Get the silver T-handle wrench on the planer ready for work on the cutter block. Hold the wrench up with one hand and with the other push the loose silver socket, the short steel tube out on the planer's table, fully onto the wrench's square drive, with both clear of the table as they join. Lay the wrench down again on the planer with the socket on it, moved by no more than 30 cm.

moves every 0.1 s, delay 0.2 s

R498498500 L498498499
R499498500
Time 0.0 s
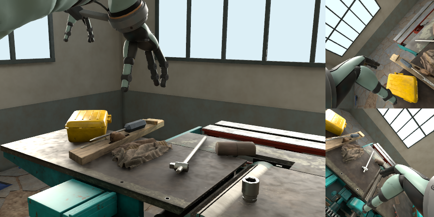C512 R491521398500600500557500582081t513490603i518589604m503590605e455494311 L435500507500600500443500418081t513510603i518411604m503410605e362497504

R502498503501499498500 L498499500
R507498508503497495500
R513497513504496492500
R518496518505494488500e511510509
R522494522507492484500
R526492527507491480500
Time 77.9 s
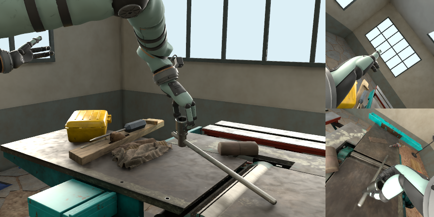C512 R514553454504595531559522422026t514518604i518556605m503557604e483480392 L418508492598480508507494400000t554419567i519432588m504430593e327569471

R493514504497501492500
R495512503497501494500
R496507502498501495500
R497503500499501497500
R498500499
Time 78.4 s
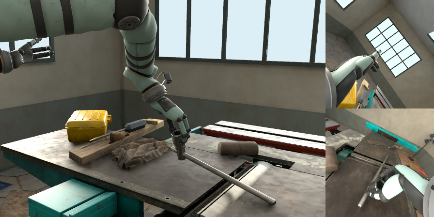C512 R511564457522594525559508419026t514518604i518556605m503557604e481484400 L418508492598480508507494400000t554419567i519432588m504430593e327569471

hold
hold
R496498498501500499500
R493499497
R491501494501500498500
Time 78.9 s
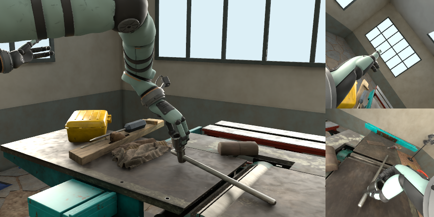C512 R511565457523594525558507419026t514518604i518556605m503557604e481486402 L418508492598480508507494400000t554419567i519432588m504430593e327569471

R489502492502500497500e500498499
R488503491502500497500
R488505492501501497500
R488508492501501497500
R489510492501500497500
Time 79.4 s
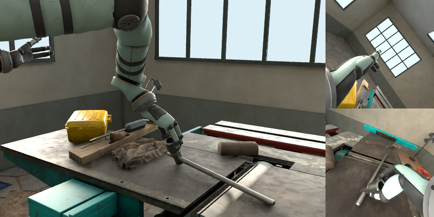C512 R507567454528592528559506420026t513518604i518556605m503557604e482485400 L417508492598480508507494400000t554419567i519432588m504430593e327569471

R491512493501500498500
R492514495501500498500
R494514496500500498500
R495511496500500498500
R496508497500501498500
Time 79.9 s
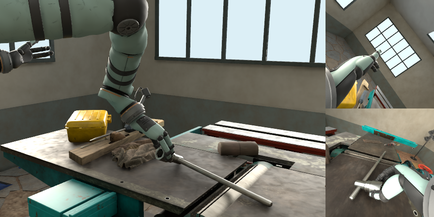C512 R501573450534589531559505420026t515517604i518555605m503557605e482487400 L417508492598480508507494400000t554419567i519432588m504430593e327569471

R497505497500500499500
R498502498500500500500
hold
hold
R499497499500500500500
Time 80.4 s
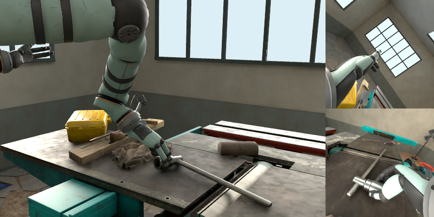C512 R500576449536588532560504420027t515517604i518555605m503557605e482490401 L417508492598480508507494400000t554419567i519432588m504430593e327569471

hold
hold
hold
R499499499t502529491i499483494m501488495
Rt500513498i499493498m500495498
R499499500t500499500i500501500m500501500
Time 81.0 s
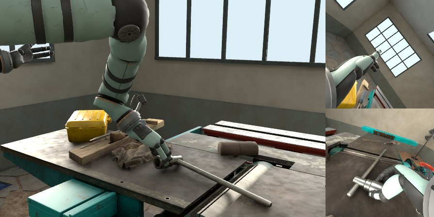C512 R500576449536588532560505420027t515517605i518555605m503557605e482490401 L417508492598480508507494400000t554419567i519432588m504430593e327569471

hold
Rt500499500i500502500m500502500
Rt500499500i500502500m500502500
Rt500496499i500504500m500504500
Rt499492499i500510500m500509500
R499498499t499490500i500515501m500513500
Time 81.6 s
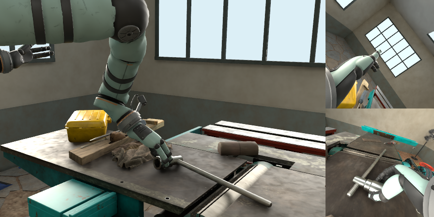C512 R500577449536588532559505420033t515514605i518558605m503560605e482490401 L417508492598480508507494400000t554419567i519432588m504430593e327569471

Rt499493500
Rt499497500i499506500
hold
hold
R499495500
R498491499
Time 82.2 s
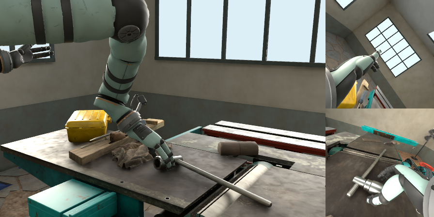C512 R500576449536588532559505420056t513505604i518573606m503574605e482490401 L417508492598480508507494400000t554419567i519432588m504430593e327569471

R497485498499500500500
R496478497
R495471495
R494467493
R493462490
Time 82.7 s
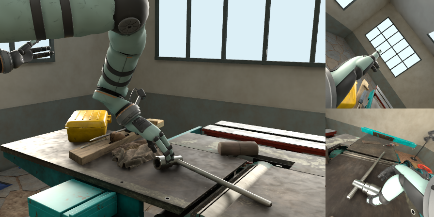C512 R500572449536588531560504420057t513505604i518573605m503574605e482485399 L417508492598480508507494400000t554419567i519432588m504430593e327569471

R492458486
R492455482
R491454481
R491455482
R492457483
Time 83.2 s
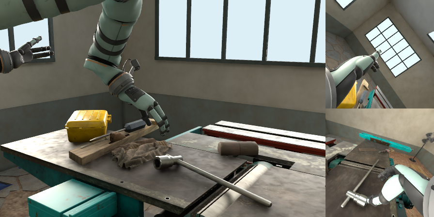C512 R496550442536588531560504420057t513505604i517573605m503574605e481471388 L417508492598480508507494400000t554419567i519432588m504430593e327569471

R493466487
R495477491
R497487496
hold
hold
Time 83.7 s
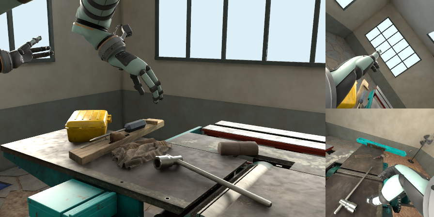C512 R492531434536588531560504420057t513505604i517573605m503574605e478462375 L417508492598480508507494400000t554419567i519432588m504430593e327569471

hold
R499498499
hold
hold
R499498499
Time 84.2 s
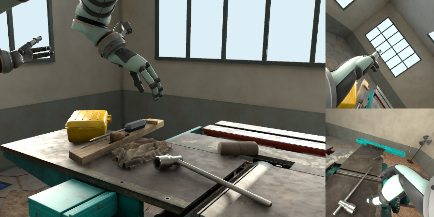C512 R492529434536588531560504420057t513505604i517573605m503574605e478462374 L417508492598480508507494400000t554419567i519432588m504430593e327569471

hold
hold
hold
hold
hold
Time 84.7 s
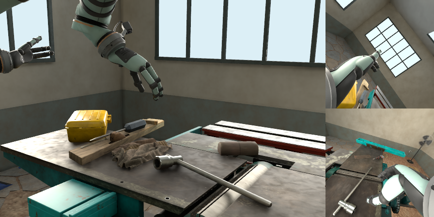C512 R492529434536588531560504420057t513505604i517573605m503574605e478462374 L417508492598480508507494400000t554419567i519432588m504430593e327569471

hold
hold
hold
hold
hold
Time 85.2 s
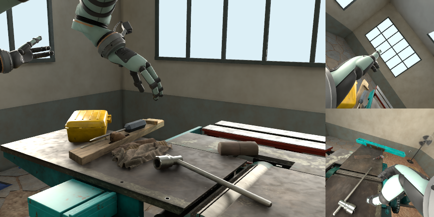C512 R492529434536588531560504420057t513505604i517573605m503574605e478462374 L417508492598480508507494400000t554419567i519432588m504430593e327569471

done
